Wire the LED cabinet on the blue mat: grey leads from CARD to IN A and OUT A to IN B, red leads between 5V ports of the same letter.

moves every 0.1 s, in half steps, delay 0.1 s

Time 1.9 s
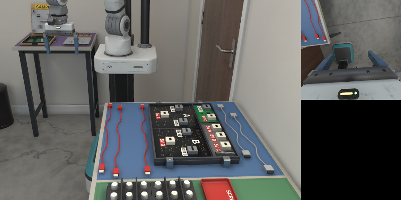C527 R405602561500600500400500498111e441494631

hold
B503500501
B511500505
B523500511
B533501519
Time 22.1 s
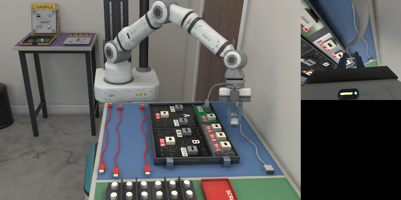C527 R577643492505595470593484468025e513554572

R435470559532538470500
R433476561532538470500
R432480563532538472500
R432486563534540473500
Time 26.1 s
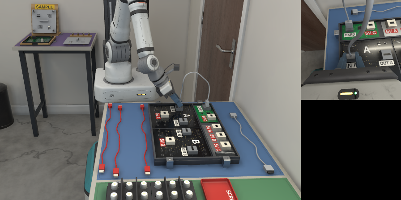C527 R534651542561579504506500400025e476527587

R497498501501500504500
R497496501
R497494501
hold
hold
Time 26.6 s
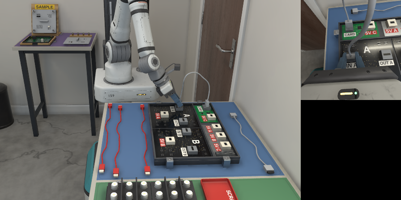C527 R534651542560580504506500400025e476527587

R497496501502500501518
R496496501
R489482501
R477464499
R464436495502502501500
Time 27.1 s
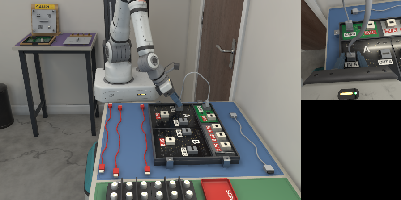C527 R532649542560580504506501400042e475526588

R451418489505504504500
R454426479512508508500
R467448471521514515500
R483472459526520518500
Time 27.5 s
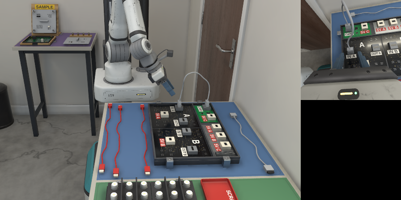C527 R523634539557582506502506400043e468521598

R498484453528522519500
R515492452529522522500
R531498453531522522500
R545500462530524524500
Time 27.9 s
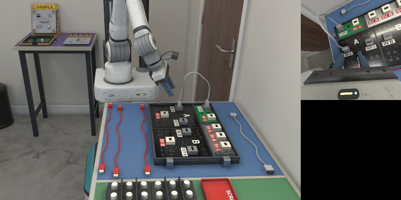C527 R524631530546587515485525404043e470523592

R553504470532524525500
R563506480532524527500
R569510488533526529500
R573510495532526533500
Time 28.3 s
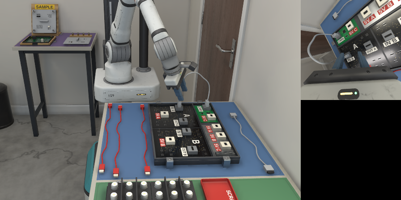C527 R535632524533590528463540416043e479530581

R573512502530526532500
R575514507529526534500
R577516509529528536500
R580518512528528538500
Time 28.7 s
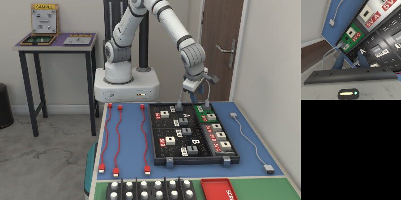C527 R550635524518588543439544434043e492541571

R579518514525530539500
R579520516524530539500
R578522518521530540500
R578524520519530539500
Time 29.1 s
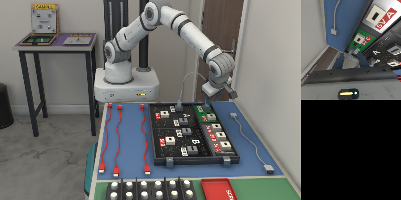C527 R567639527504583556416533457043e507557564

R577526522517532539500
R574530523515534538500
R571536522513532538500
R564544524512526529500
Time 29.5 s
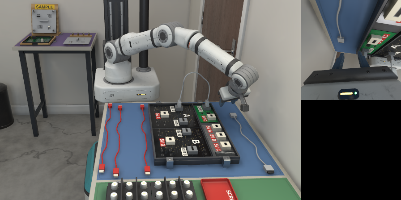C527 R582644531495576565403511480043e521578560

R553550525509518519500
R534540519
R515526511
R503510503
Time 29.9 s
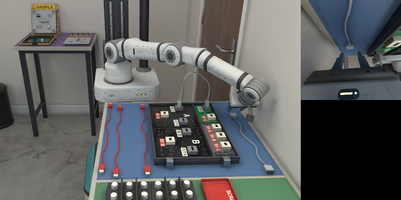C527 R592653536493572569400500490043e529598559

hold
hold
R500500500
R500500500500502500500
R501510503497504501500
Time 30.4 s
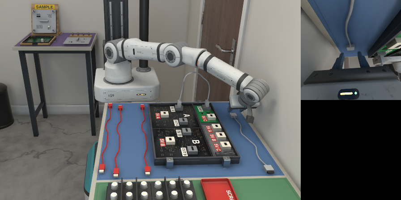C527 R592654536494572569400500491043e529599559

R499520504496504501500
R498526506496504499500
R498528506
R501524504
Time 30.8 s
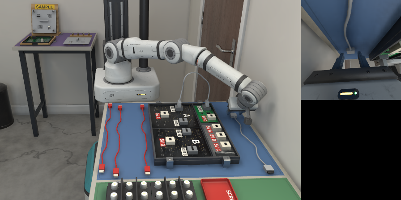C527 R592658537496573568400500494043e529595560

R501518503
hold
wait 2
R499504502499500502460
R499504502499500502460
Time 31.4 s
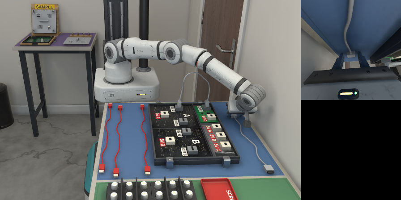C527 R592661537496573568400500494043e529596560

R499504502500500500460
R500504500500500500465
hold
R502504501
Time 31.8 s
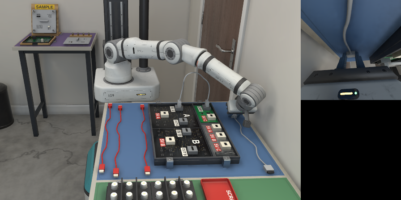C527 R591661537495573568400499494026e529596560

hold
hold
R500488500
R497472501499500497500
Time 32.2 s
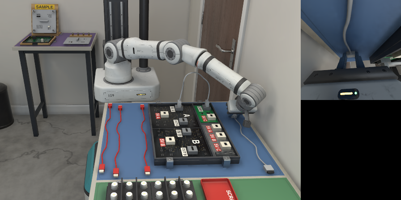C527 R591661537495573568400499494025e529596560

R487444502495492488500
R475428501488484477500
R471430499483476467500
R469442499481472461500
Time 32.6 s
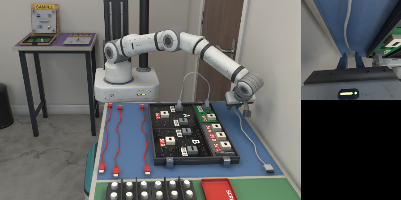C527 R588650537499577564401510486025e526583562

R470450497480470456500
R466450496478470456500
R464452495476470457500
R462454494476472457500
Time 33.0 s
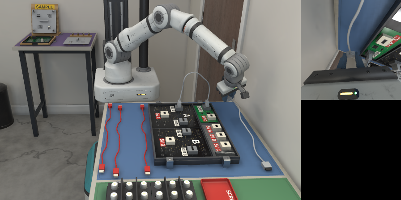C527 R582640537511584553414535463025e516561568

R461456492476474457500
R457456489475474459500
R455460484473474460500
R453464477473476460500
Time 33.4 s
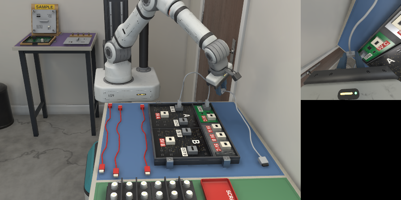C527 R574631535528587541436549441025e503544575

R451472470472478462500
R452480466471478464500
R451492464470480468500
R451500462470480470500
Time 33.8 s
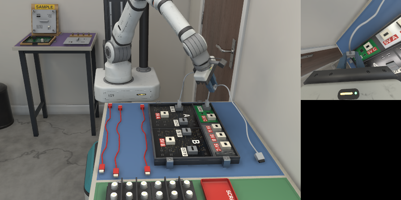C527 R564626529546584530460549423025e491535580

R449508461469482472500
R451514464468482473500
R449520467468482475500
R448522471467482479500
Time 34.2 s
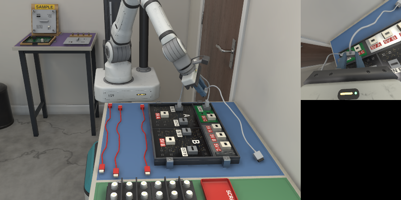C527 R553628521559579519480537409025e483532580

R448524473468482482500
R450526474467482484500
R451532476467482484500
R454538479469482486500
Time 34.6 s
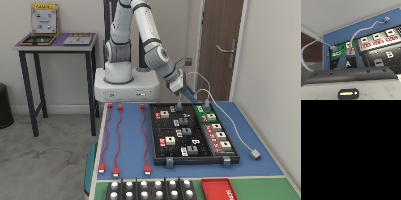C527 R543633516567574510495517402025e477531578

R457550483474486490500
R463556484481490492500
R474550490490494497500
R489534495
